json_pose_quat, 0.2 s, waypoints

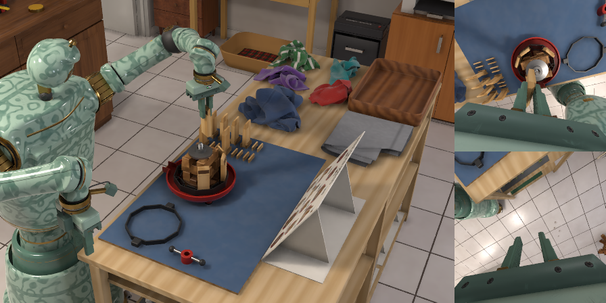R 536 -370 293, 0 1 -100, 95 -30 0, 34. L 499 286 294, 0 2 -100, -49 -87 -2, 13. Base. Camera 1311 -1154 1297, -37 73 -57, 89 46 1
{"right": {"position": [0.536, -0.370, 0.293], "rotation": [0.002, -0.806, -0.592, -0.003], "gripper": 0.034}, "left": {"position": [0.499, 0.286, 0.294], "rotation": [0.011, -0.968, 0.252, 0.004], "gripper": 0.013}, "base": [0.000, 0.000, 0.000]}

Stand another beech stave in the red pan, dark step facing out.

{"right": {"position": [0.536, -0.371, 0.293]}, "left": {"position": [0.493, 0.227, 0.295], "rotation": [0.007, -0.995, 0.102, 0.003], "gripper": 0.000}}
